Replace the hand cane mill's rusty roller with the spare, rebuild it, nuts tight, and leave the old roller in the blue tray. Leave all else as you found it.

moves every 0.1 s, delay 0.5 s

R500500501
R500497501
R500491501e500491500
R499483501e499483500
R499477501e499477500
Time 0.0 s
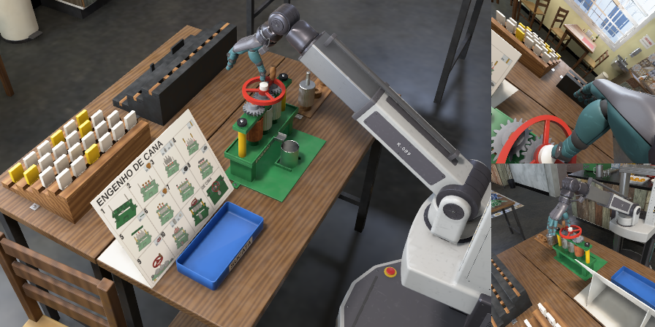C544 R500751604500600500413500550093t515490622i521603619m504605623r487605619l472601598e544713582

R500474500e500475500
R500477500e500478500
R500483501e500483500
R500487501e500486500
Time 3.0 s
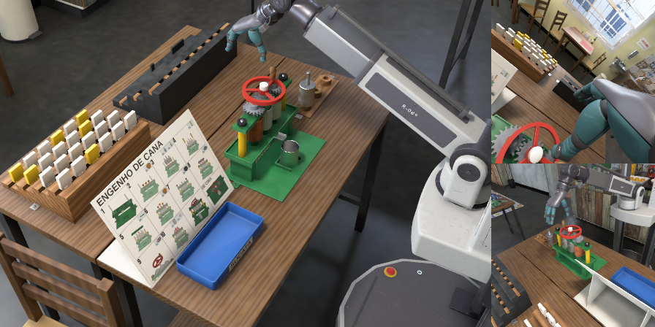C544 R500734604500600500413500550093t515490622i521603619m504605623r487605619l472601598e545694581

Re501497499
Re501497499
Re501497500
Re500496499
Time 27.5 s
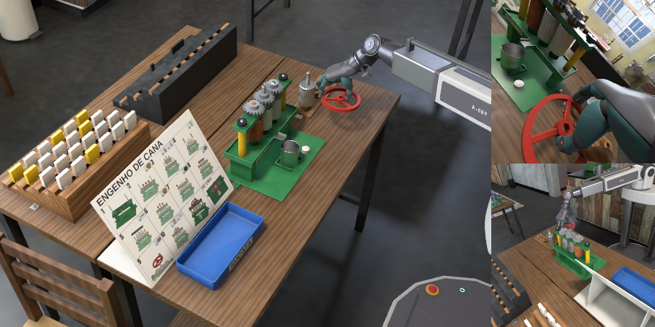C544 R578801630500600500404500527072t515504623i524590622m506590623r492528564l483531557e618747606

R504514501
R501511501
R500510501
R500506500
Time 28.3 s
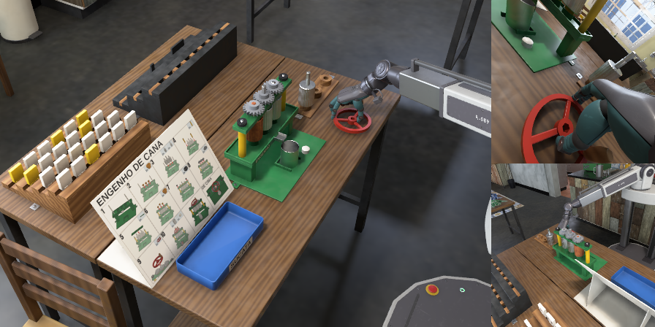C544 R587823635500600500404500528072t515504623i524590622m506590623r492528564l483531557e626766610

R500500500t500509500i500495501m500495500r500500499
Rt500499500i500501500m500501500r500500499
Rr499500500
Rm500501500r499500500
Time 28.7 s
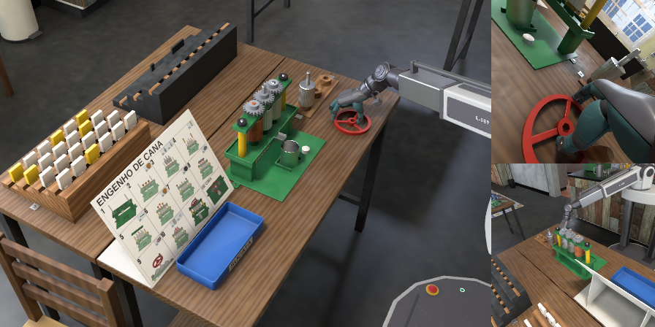C544 R587824635500600500404500528071t515504623i524590622m506590623r492528564l483531557e626766610

Rt501500500i500501500r500500499
R499498500t500498500i500503500m500503500r500500499
R499491500t500495500i500507499m500506500r500500503l500500504
R499483500t500493499i500507498m500509500r500501506
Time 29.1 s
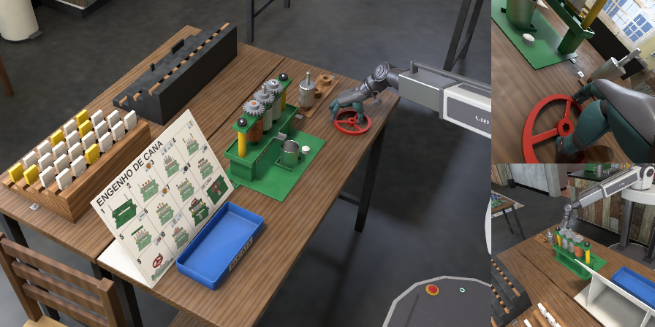C544 R587824635500600500404500528076t515501622i524592622m506592623r492528565l483531557e626766610

R499481500t500493499i500506498m500509500l500500509
R500484500r499503506l500499507
R500490501t500498500m500501500r499502505l500501507
Rr499502504l500501506
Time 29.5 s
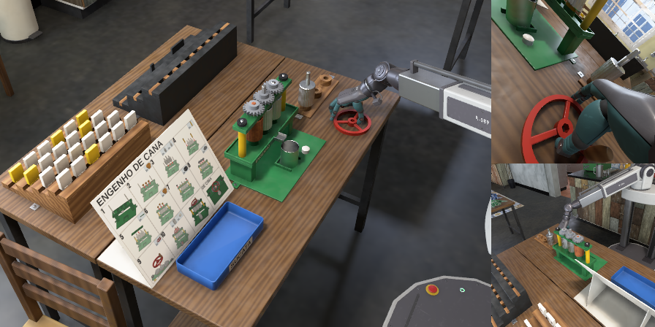C544 R587821635500600500404500528084t515498623i524597621m506596623r492528566l483531558e626765610

Rr500501503l500502504
Rr500500502
R499500500l500501502
Rr500499501
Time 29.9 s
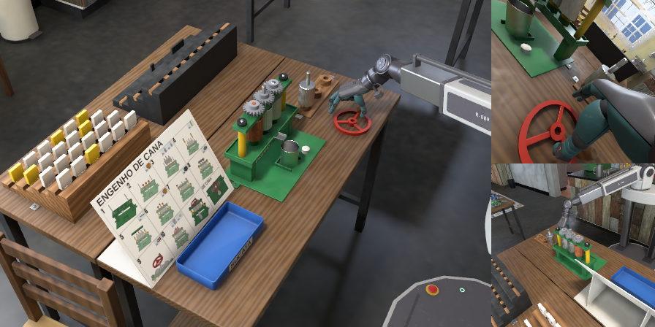C544 R587815635500600500404500528093t515493622i524601620m506603623r491531574l482531566e626759609

R499500500
R498500499
hold
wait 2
R495491498500501500500t500504500i500497501m500497500
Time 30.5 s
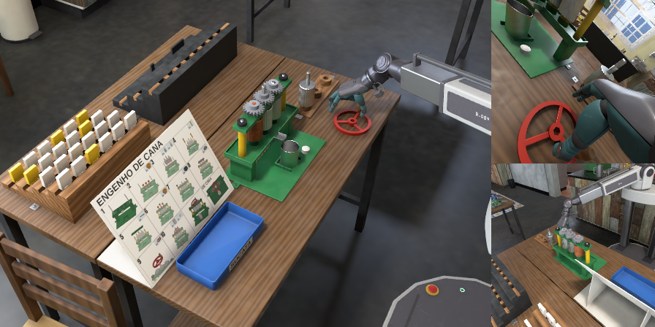C544 R587815635500600500404500528093t515493622i524601620m506602623r491531578l481532570e626759610

R489480495t500507500i500494502m500494500
R483468491500502500500t500510500i500491502m500491500
R478460489500502500500t500511500i500490502m500490500
R476456488500502500500t500511500i500490502m500489500
R475455487500503500500t500510500i500491501m500489500
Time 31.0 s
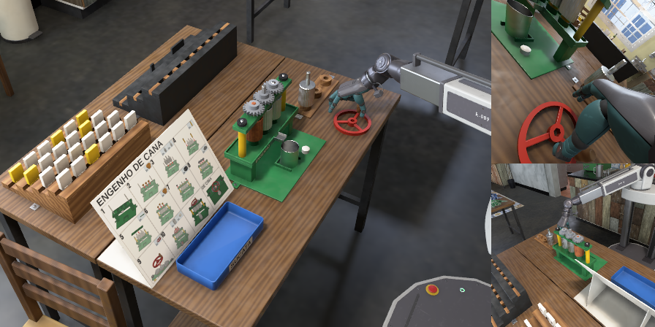C544 R586814634500600500404500528093t515493622i524601620m506602623r491531578l481532570e625757609

R475455487500503501500t500508500i500491500m500489500
R475455488500502501500t500506500i500491500m500495500
R475455488500502500500t500505500i500497500m500495500
R475455488500502500500t500505500i500496500m500496500
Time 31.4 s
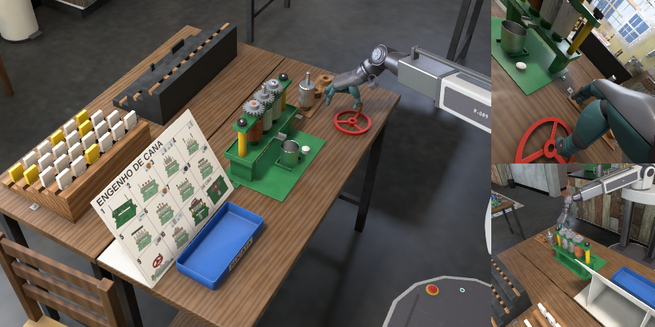C544 R579800630500600500405500530072t515504622i524591622m506592623r491531578l481532570e618743604

R474457487500503500500t500501500i500496500m500494499r500500499l501500500
R472459485499503500500t500496500i500499500m500498500
R467465483499503501500t500499500i500499500
R461472481500504501500t500502500i500499500m500499500
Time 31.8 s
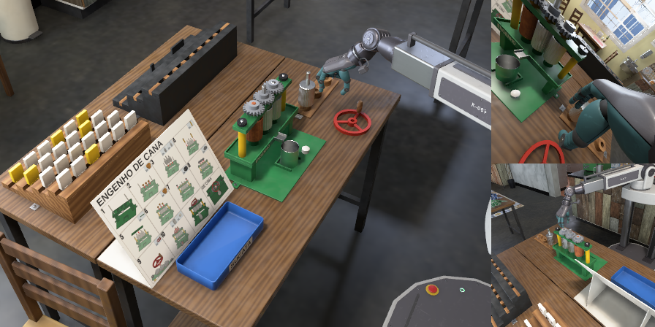C544 R568780625500600500406500534051t515514622i524580623m506581623r491531578l481532570e609726598

R456483478500504500500t501515497i499492499m500493498r500499497l501500498
R454491476500504500500t500501500i500501500m500501500r500501500l500500501
R453495476500505500500t500499500i500502500r500500501
R453497476500505500500r500500501
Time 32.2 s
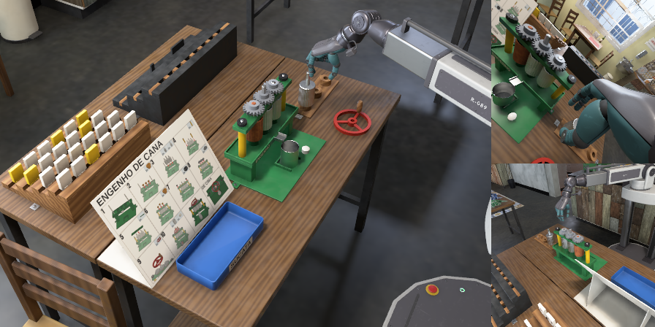C544 R554759617500600500408500539047t515515622i524577623m506576623r491531578l482532570e598711591

R455497477500504501500
R459497478500504501500
R468498483500503501500
R478499489500502500500
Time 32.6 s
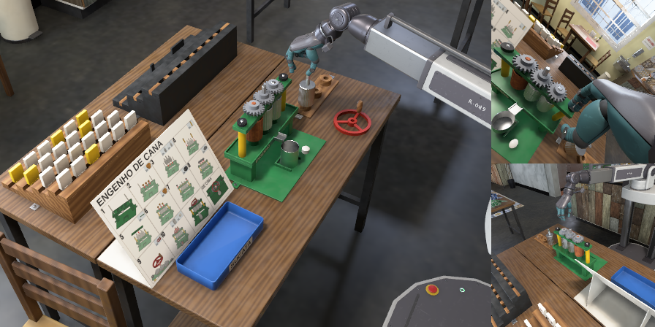C544 R537754608500600500410500545038t515522621i523574623m506574622r492531577l482532570e579706582

R489499495
hold
R501500501500500501500
hold
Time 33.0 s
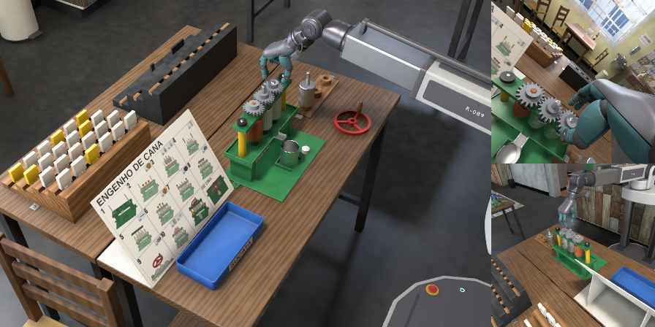C544 R518753598500600500414500551044t515518622i524577623m506577623r492531578l481532571e563705573

hold
hold
hold
hold
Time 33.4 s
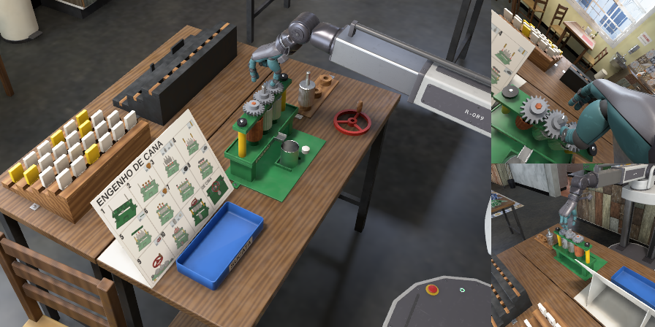C544 R514752596500600500414500552044t515518622i524577623m506577623r492531578l481532571e561705572

R501500502
hold
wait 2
R500508501
R500516502
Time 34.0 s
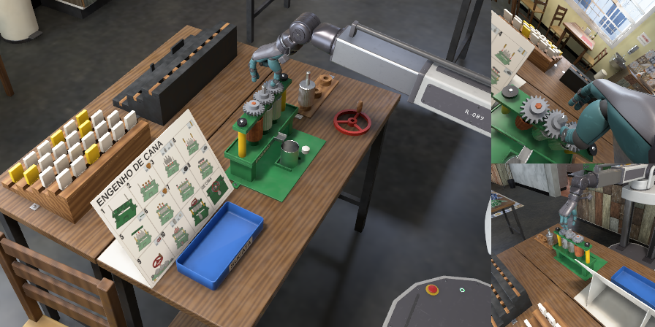C544 R514752596500600500414500552044t515518622i524577623m506577623r492531578l481532571e561705572

R500519502
R501519501
R501517501
R500513500
R500507500
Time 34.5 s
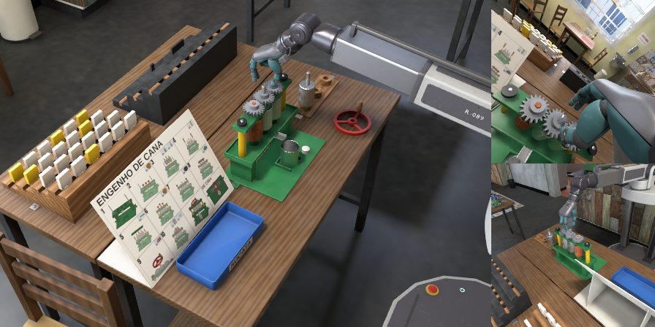C544 R514755596500600500414500552044t515518622i524577623m506577623r492531578l481532571e561708572

hold
R500500501
hold
Rt500502500i500498500m500498500
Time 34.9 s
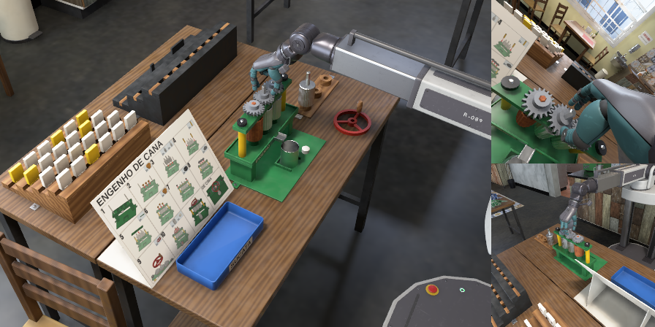C544 R514762597500600500414500552044t515518622i524577623m506577623r492531578l481532571e561715572

Rt500505500i500495500m500495500
Ri500495500m500495500
Rt500504500i500495500m500495500
Rt500503500i500495500m500495500
Rt500503500i500495500m500495500
Rt500504500i500495500m500495500
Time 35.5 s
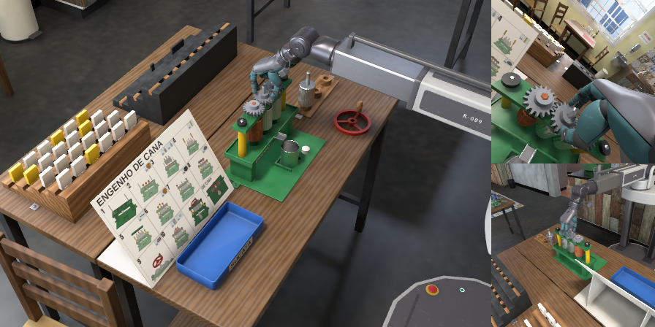C544 R514764596500600500414500552040t515520622i524575623m506575623r492531578l481532571e561715572

Rt500504500i500499500m500495500
Rt500499500m500495500
Rm500495500
Rt500506499i499494499m500497499l501500500
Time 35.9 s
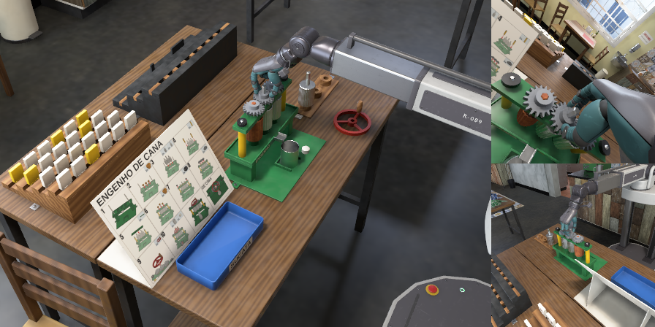C544 R514764596500600500414500552030t515524622i524569623m506570623r492531578l481532571e561715572

Rt501517495i499490498m500493496r500499496l501500497
Rt503525491i498485497m500489494l502499496
Rt503525490i498485496m500488494r500499496
Rt504524491i498484496r500499496l502500496
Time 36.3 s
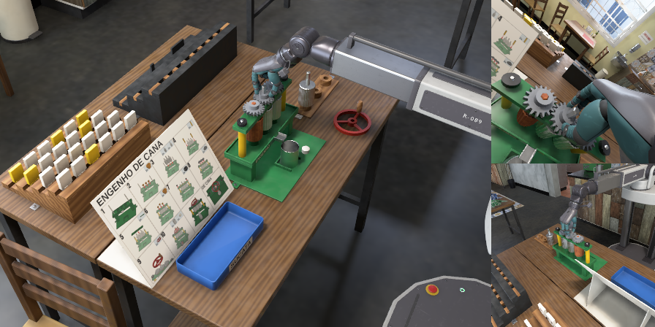C544 R514763596500600500414500552027t515525622i524568623m506565623r492531578l481532571e561715572

Rr500499496l502500496
Rr500499496l501499496
Rr500499496l501499496
hold
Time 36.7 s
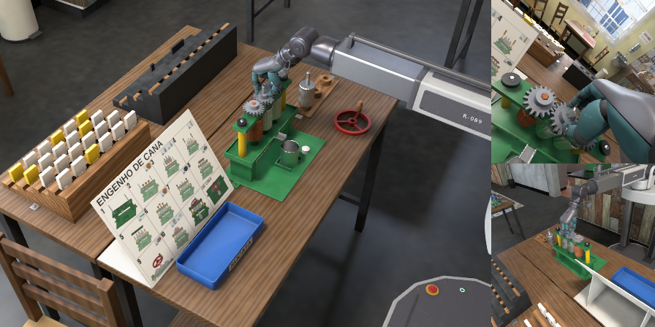C544 R514764597500600500414500552021t514528621i524567623m506563622r492530575l482531567e561715572

R500498500r500499496l501500497
R500490500m499489496r500499496l500500498
R500481500
R500476500r500500496l500501499
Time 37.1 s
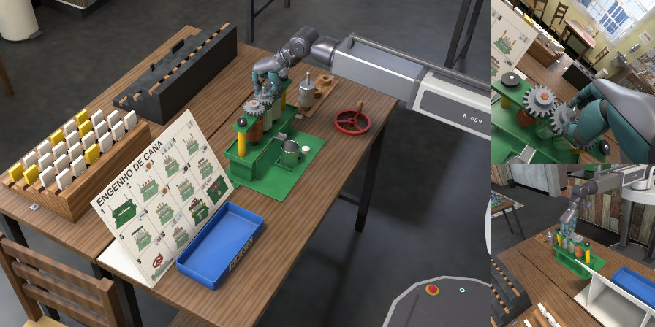C544 R514764597500600500414500552021t515529621i525566623m507562622r492529571l484530562e561715572

R500475500
R500476501
R500480501
R500487501
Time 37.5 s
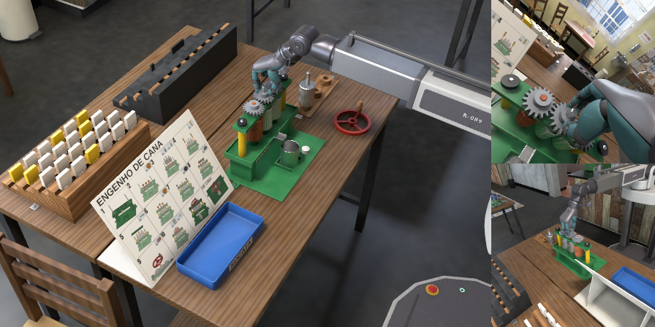C544 R514759597500600500414500552021t515528621i525566623m506562622r492528567l483530558e561712572

hold
Rt504524491m499491496r500501498l501500500
hold
hold
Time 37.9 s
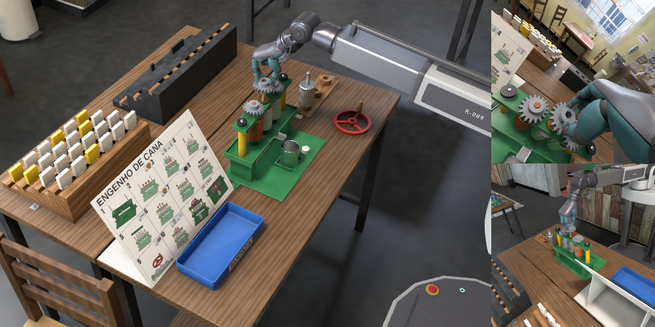C544 R514750597500600500414500552020t515528621i525566623m506561622r492528565l483531557e561703573

R511496501
R524493503
R537492505
R545496506
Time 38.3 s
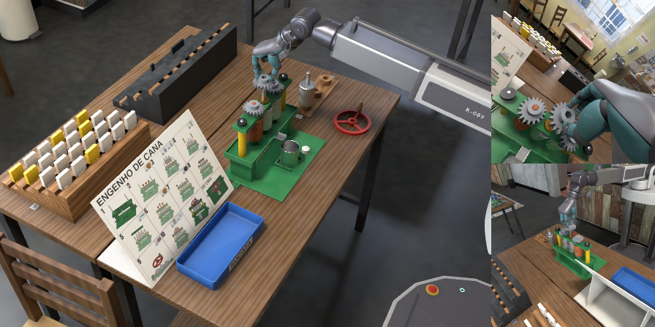C544 R514749597500600500414500552020t516529621i525566623m505561622r492529565l484531557e561703573

R547508507i497483496m500493497r499500498
R544522506
R538533505
R532540505
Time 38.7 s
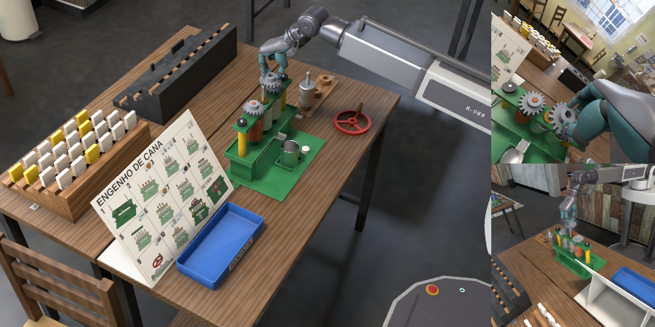C544 R523747598500600500414500552020t516529621i525566623m505561622r493529565l484531557e570701573

R529543505
R528543504
R529543504
R528543504
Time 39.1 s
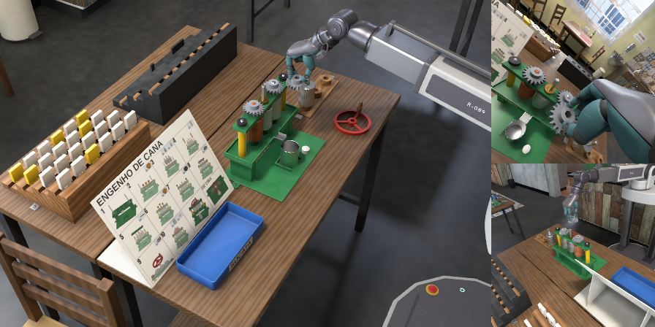C544 R544758600499600500414499552020t516529621i524567623m505561622r492529564l483531557e588709573

R528543504t502523491i497483495
R528543504
R528543504
R528543504
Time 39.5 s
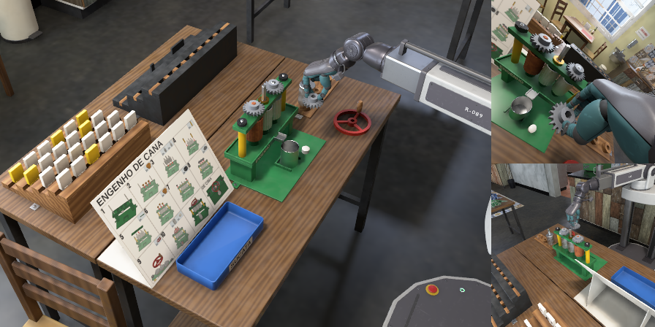C544 R556776602499600500414500552020t516529621i524567623m505561622r492529564l483531557e600725574

R527542503
R526540503
R520533503t501523491m501494498
R514525502
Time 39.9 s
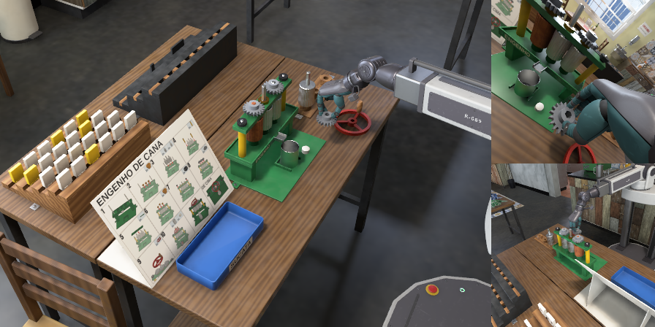C544 R568795603499600500414499552020t516529621i524566623m505561622r492529564l483531557e611741574

R508518501
R503513501
R501512501
R500510501
